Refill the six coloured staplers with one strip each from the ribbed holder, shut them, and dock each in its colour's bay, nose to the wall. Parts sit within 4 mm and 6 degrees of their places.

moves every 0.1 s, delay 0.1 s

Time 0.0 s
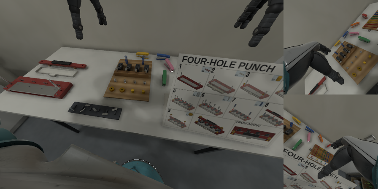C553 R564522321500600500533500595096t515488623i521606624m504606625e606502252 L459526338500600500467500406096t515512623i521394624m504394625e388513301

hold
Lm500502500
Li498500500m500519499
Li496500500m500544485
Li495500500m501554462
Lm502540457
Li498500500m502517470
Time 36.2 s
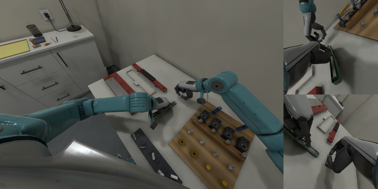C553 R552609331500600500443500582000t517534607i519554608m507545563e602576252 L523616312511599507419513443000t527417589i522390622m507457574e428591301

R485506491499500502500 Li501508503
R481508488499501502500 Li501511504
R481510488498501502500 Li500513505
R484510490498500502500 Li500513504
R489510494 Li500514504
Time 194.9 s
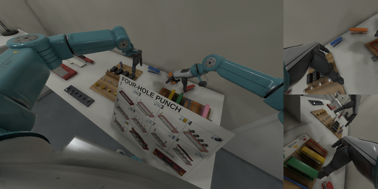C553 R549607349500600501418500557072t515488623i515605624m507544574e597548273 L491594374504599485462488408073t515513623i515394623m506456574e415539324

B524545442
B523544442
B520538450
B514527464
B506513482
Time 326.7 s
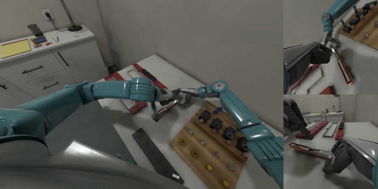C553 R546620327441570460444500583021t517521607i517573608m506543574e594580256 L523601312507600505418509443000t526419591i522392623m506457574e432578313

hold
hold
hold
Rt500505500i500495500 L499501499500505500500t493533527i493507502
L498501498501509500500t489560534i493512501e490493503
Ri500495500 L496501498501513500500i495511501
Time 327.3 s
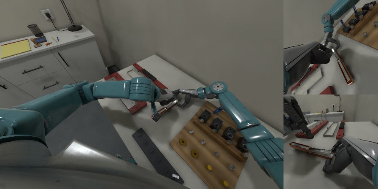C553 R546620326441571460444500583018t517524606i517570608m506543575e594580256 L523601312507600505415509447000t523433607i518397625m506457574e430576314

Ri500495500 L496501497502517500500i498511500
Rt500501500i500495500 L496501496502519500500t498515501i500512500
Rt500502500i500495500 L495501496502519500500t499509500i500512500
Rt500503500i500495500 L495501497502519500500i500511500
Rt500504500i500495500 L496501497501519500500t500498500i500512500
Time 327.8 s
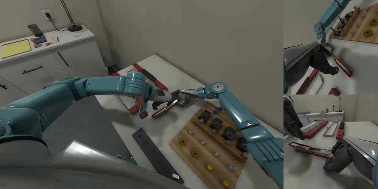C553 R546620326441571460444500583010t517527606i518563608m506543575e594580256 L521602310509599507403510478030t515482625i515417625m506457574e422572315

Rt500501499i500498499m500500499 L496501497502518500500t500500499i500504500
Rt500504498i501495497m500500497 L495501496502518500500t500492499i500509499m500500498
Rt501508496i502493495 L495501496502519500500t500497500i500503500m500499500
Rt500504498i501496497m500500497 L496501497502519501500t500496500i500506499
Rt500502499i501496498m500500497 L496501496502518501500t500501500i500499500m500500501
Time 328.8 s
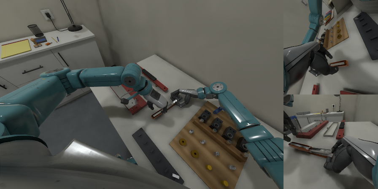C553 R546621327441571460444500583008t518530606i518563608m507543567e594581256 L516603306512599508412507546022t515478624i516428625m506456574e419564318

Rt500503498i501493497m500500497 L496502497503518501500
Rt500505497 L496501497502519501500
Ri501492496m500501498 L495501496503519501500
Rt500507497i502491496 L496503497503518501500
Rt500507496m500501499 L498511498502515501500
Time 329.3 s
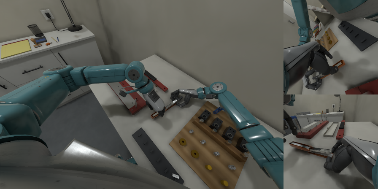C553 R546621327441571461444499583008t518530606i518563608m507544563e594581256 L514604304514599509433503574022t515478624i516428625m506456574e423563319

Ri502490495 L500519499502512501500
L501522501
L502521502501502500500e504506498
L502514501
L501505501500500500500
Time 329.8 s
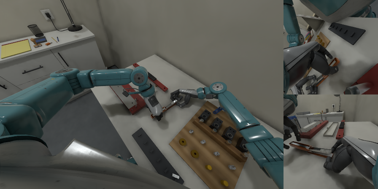C553 R546621327441571461444500583009t519530606i519563608m507545563e594581256 L514613304515598510445500583022t515478624i516428625m506456574e426567318

hold
hold
L499499501
L498499501500499500500
L498499501
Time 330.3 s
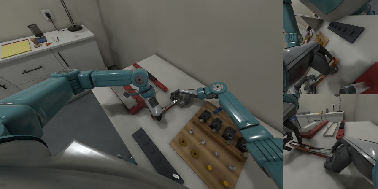C553 R546621327441571461444500583009t519530606i519563608m507545563e594581256 L514614305515598510444500583022t515478624i516428625m506456574e425567318

hold
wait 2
Lt500496500i500504500
hold
Lt500496500i500504500
Lt500497500i500504500
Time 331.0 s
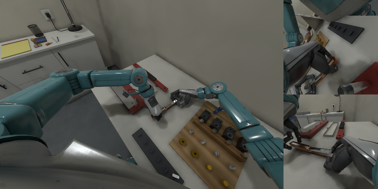C553 R546621327441571461444500583009t519530606i519563608m507545563e594581256 L513613305515598510444500583016t516475624i516431625m506456574e425566318

Lt500497500i500504500
Lt500497500i500504500
Lt500497500i500504500
Lt500497500i500504500
Lt500496500i500505500
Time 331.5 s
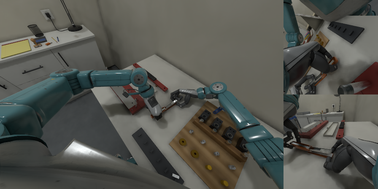C553 R546621327441571461444500583009t519530606i519563608m507545563e594581256 L513613305515598510444500583009t516471624i516436625m506456574e425566318

Li499499500
Lt499497500
Lt499496500
hold
Lt500501500i500501500
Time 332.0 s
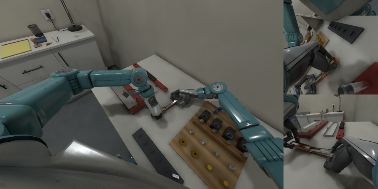C553 R546621327441571461444500583009t519530606i519563607m507545563e594581256 L513613305515598510444500583005t515466624i515435626m506456575e425566318

Lt500495498i501508498m500500499
Lt501488496i502514496m500500497
Lt502482494i503518494
Lm500500497
L501499500499500502500m500500497
L501497501497500505500m500500497
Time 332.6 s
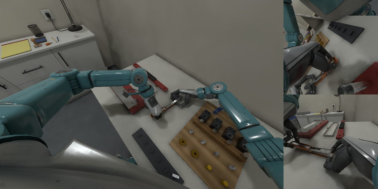C553 R546621327441571461444500583009t519530606i519563607m507545563e594581256 L514613305514599509444500583003t515465624i515439625m506456570e426566318

L502494501495500508500m500500497
L503493502493500511500
L503492502492500512500m500500497
L503492502491500513500
L504491503492500512500m500500497
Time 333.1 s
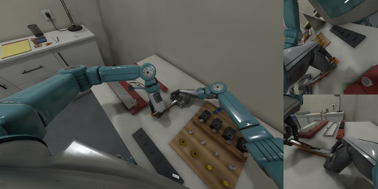C553 R546621326441571461444500583009t519530606i519563607m507545563e594581256 L514610305494600496444500583003t515465624i515439625m506456566e436563321

L506488504493500511500
L508484505496500507500m500500497
L510481507499500502500
L512481509502500498500
L515482511503500496500
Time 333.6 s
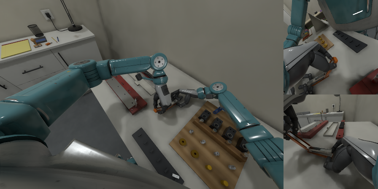C553 R546621327441571461444500583009t519530606i519563607m507545563e594581256 L518601308485598490444500583003t515465624i516439625m507456563e446558323

L517485511503500495500
L519488512504499495500
L519492514504499494500e512491501
L520495514504500494500e513492500
L520500514504500495500
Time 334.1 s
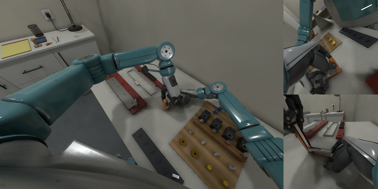C553 R546621327441571461444500583009t519530606i519563607m507545563e594581256 L529595315494600496443500582002t515464624i516439625m507456563e452554323

L521504514504500495500
L520507514503500496500
L519511513
L517514512501500499500
L516517511
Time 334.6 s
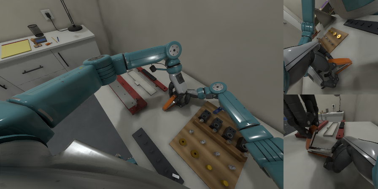C553 R546621327441571461444500583009t519530606i519563607m507545563e594581256 L539600322499600500444500583003t515465624i516438625m507456563e463554320

L513519510
L510520508
L507518505
L505515504e508501496
L503511503e505498499
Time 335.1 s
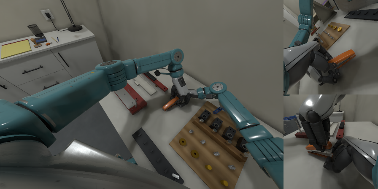C553 R546621327441571461444500583008t519530606i519563608m507545563e594581256 L544609326499600500444500583003t515465624i515438625m507456563e472556316

Rt498507496 L501506502e502497500
Le500498501
hold
hold
hold
R500500499t499503498i500495498
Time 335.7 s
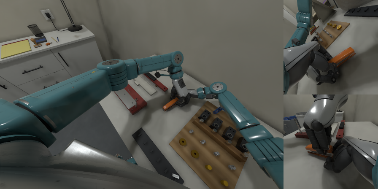C553 R546621327441571461444500583008t519530606i519563608m507545563e594581256 L545611326500600500444500583003t515464624i516438625m507456563e472555316

Rt501500500i500499500
R500499500t500499500i500501500
R500498500t500498500i500502500
Rt499497501i500502500 L500501501
R501497501t499496500i500502500 L500499501
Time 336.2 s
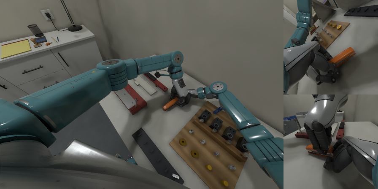C553 R546620326441571460444500583011t519529606i518565608m507545563e594580256 L545611326500600500444500583003t515464624i515438625m507456563e472555316

R507492505t499495500i499505499m500499504 L500490500
R516488509m500498507 L500479501501499500500
R528488508499495500500t499498500i499503500m500498507 L498471504501495500500
R536486503498491501500m500500506 L494469508500490500500
R527472492498494501500m500501505 L491475512499486499500
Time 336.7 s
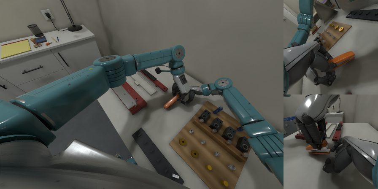C553 R555615329443570457440500580018t517523606i517570607m507542570e593573263 L544601327499600501439498579003t515465624i515438625m507456563e467550319

R514459482 L490483514499483499500
R507453477498501499500e532493475 L491487514500482500500e477493509
R503450480498502499500 L491488515500483500500e478492508
R497449489499502500500 L490489515499483500500e478493506
R491449500500503500500 L489489515499483500500
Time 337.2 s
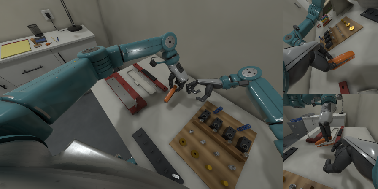C553 R561592320444570455439503579019t517523606i517571608m506543574e607568254 L539592335500600501418499557003t515465624i515438625m507456563e455547324

R485452513501503500500 L490488515500483500500
R481459522502503500500 L490488515500483500500
R482469523502503501500 L490489515500482500500
R486479519 L490489515500482499500
R493490511501501500500 L490488514500483499500
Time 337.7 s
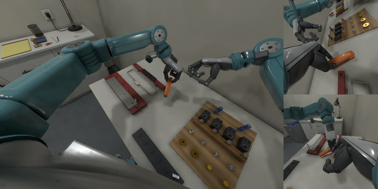C553 R553570328442570459443501582019t517523606i517571608m506544574e603559263 L533586343500600500404500527003t515465624i515438625m507456563e445544326

R497497504501501500500 L491488513500484500500
L493491511500487500500
L494493509500490500500
L497497505500494500500
L499499501
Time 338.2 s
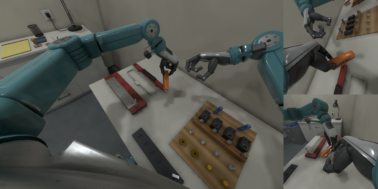C553 R552569330441571461444500583019t517523606i517571608m506544574e602559263 L529581349500600500400500502003t515465624i515438625m507456563e439541326

hold
hold
L500499500
R500495499e497498500 L500495500e502501498
R500486499e491493501 L500487499e505502495
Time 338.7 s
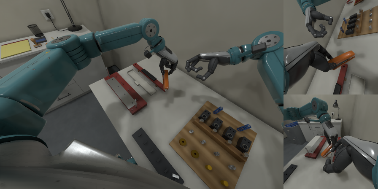C553 R552569330441571461444500583019t517523606i517571608m506544574e602559263 L529581349500600500400500502003t515465624i515438625m507456563e439541326

R500478499e488486501 L499478499501500500500e507499492
R500474499e487481502 L499474499e508495491
R500475500e488479501 L500474500e509491491
R499478500e489479501 L501478500e508488491
R500480500e490479500 L500480500e507487492
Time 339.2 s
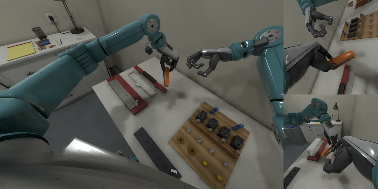C553 R553566334441571461444500583019t517523606i517571608m506544574e597559268 L531578353500600501400500502003t515465624i515438625m507456563e445548326

R500481500e490479500 L500481500e507487492
R500481500e490479500 L500481500e508487492
R500482501e489479501 L500481500e509487491
R500486501e488480500 L500486501e509489491
R500493501e490487500 L501493501e508495492
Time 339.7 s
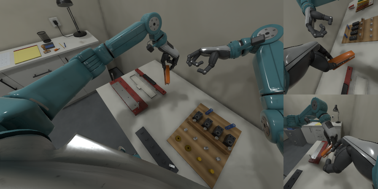C553 R555567339441571461444500583019t517523606i517571608m506544574e593559273 L532580358500600501400500502003t515465624i515438625m507456563e450553325

Re494496501 L500499500e506501496
L500501500
L500499501500500500500
L500498500
hold
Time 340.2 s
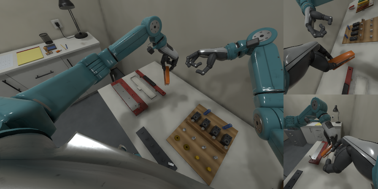C553 R555570340441571461444500583019t517523606i517571608m506544574e592561274 L532582359500600501400500502003t515465624i515438625m507456563e452556325

B497499496
B491495486
B483490472
B475486458
B467482447
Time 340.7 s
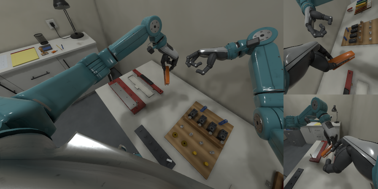C553 R555570340441571460444500583019t517523606i517571608m506544574e593561269 L532582358500600501400500502003t515465624i515438625m507456563e454556323

B462480439
L500499499500500500500 B458478433
B456477429
B455477429
B457478431
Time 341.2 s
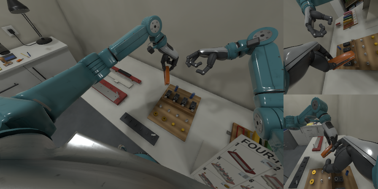C553 R555570340441571461444500583019t517523606i517571608m506544574e593561268 L532582359500600500400500502003t515465624i515438625m507456563e455556323

B460479436
B465481443
B471484453
B479488465
B487493478
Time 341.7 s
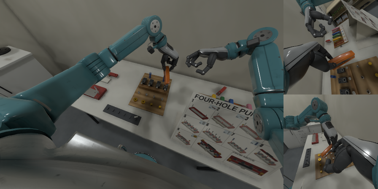C553 R555569340441571461444500583019t517523606i517571608m506544574e592561272 L532582359500600501400500502003t515465624i515438625m507456563e453556325

B495497490
B504497492
B513493482
B520487467
B526481453
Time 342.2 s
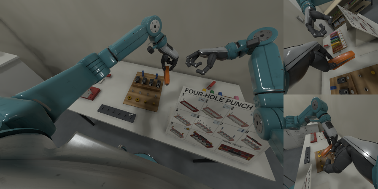C553 R555569340442571461444500583019t517523606i517571608m506544574e595561273 L533582359500600501400500502003t515465624i515438625m507456563e456556327

B532477443
L501499500 B537474436
B539472431
B540471429
B540471429
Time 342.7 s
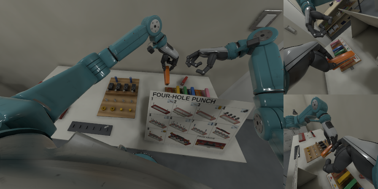C553 R555570340441571461444500583019t517523606i517571608m506544574e596561272 L533582359500600500400500502003t515465624i515438625m507456563e457556327

B538473432
B535475439
B530479448
B523484459
B516489471
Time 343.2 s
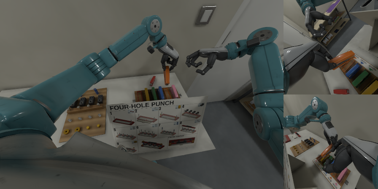C553 R555570340441571461444500583019t517523606i517571608m506544574e593561273 L532582359500600500400500502003t515465624i515438625m507456563e454556326

B509494485
hold
hold
hold
hold
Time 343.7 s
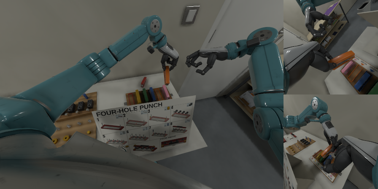C553 R555569340441571461444500583019t517523606i517571608m506544574e592561274 L533582359500600501400500502003t515465624i515438625m507456563e452556325

hold
hold
hold
L498509502500498500500
L497521505500495500500
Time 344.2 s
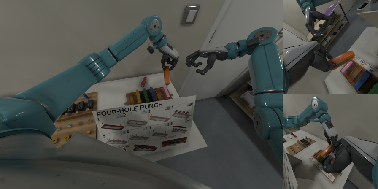C553 R555569340441571461444500583019t517523606i517571608m506544574e592561274 L533582359500600501400500501003t515465624i515438625m507456563e452557325

L494533508500492500500
L493541509500490500500
L492545510500490500500
L492544510500490500500
L494535508500492500500
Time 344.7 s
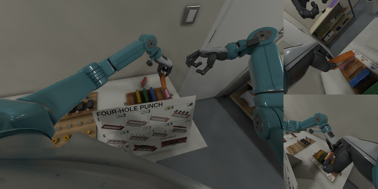C553 R555569340441571461444500583019t517523606i517571608m506544574e592561274 L529602363500600500401500485003t515465624i515438625m507456563e447567321

L496524505500494500500
L498513502
L499505501500499500500
hold
L500500500
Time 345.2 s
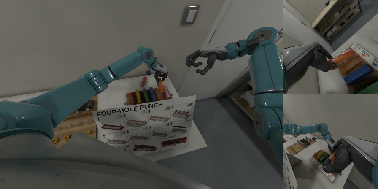C553 R555569340441571461444500583019t517523606i517571608m506544574e592561274 L527612365500600500402500478003t515465624i515438625m507456563e447570320

hold
hold
L501511498500499500500
L502522496
L502529495
L501528497
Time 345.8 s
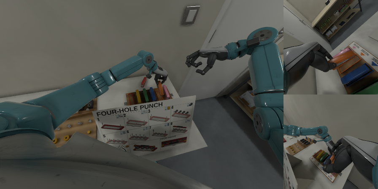C553 R555570340441571461444500583019t517523606i517571608m506544574e592561274 L528620364500600500403500477003t515465624i515438625m507456563e447574318

L500523498
L500516499
L500513501
L499512502
L499512503500499500500
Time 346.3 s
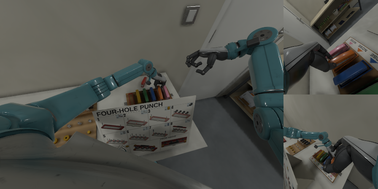C553 R555569340441571461444500583019t517523606i517571608m506544574e592561274 L528629364500600500403500477003t515465624i515438625m507456563e449577316

L499511504
L499507504
L499503504
L499502504
L499501503
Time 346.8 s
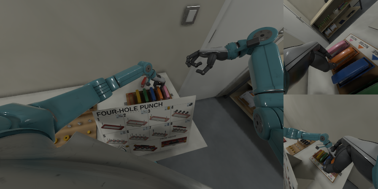C553 R555569340441571461444500583019t517523606i517571608m506544574e592561274 L528632366500600500403500477003t516465624i515438625m507456563e451577315

hold
hold
L499501502
hold
Lt501488496i502513495m500499500
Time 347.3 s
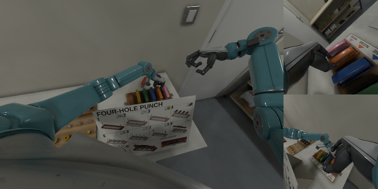C553 R555569340441571461444500583019t517523606i517571608m506544574e592561274 L528632366500600500403500477003t516465624i516438625m507455563e451577316

L499500502t500496499i500505499m500499500
L499499502t500501500i500499500m500501500
L499498502t500501500i500499500m500501500
L500497502t499502500i500498500
L500490501t500502500i500498500
L499481500500501500500t500507500i500495500m500500502
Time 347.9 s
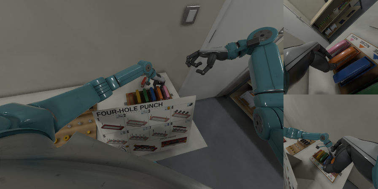C553 R555570340441571461444500583019t517523606i517571608m506544574e592561274 L527630367500600500403500476007t516468624i515435625m507456563e451576316

L495471502502503500500t500510500i500493500m500501506
L490467505504506499500t499509500e484488509
L482477510506510498500m500500506
L476490513507513498500m500500506
L473497515508514499500
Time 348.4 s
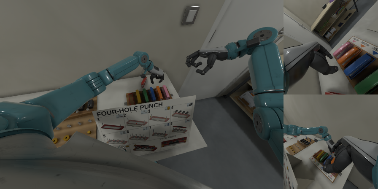C553 R555570340441571461444500583019t517523606i517571608m506544574e592561274 L520618371503600509401504491020t515478624i515428625m507457571e443572319

L472498515509514499500
L472497514510514499500m500499501
L472498514510514500500
L473498515510514501500
L475497515509513501500
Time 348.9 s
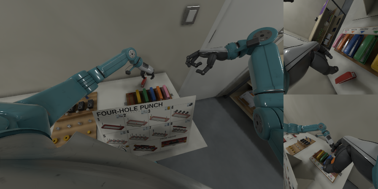C553 R555570340441571461444500583019t517523606i517571608m506544574e592561274 L505617380508596525402503518021t515478624i515428625m507456574e434571320

L480498511508511501500
L486499507506508501500m500500501
L492500504
L497500503501501501500
L499500501
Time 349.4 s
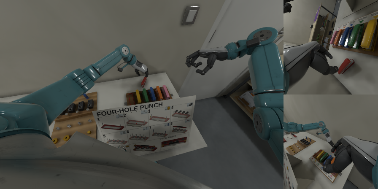C553 R555570340441571461444500583019t517523606i517571608m506544574e592561274 L499616384510594533404500530021t515478624i515428625m507456574e432569320

hold
hold
hold
L501511500
L501523500500501500500
L501531499
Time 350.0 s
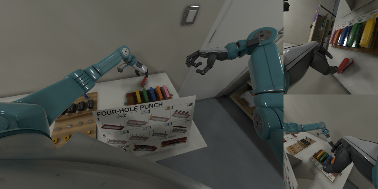C553 R555570340441571461444500583019t517523606i517571608m506544574e592561274 L499621384510594533405499530021t515478624i515428625m507456574e434571320

L502533500500500499500
L501530499
L501522500500500500500
L500512500
L500505500
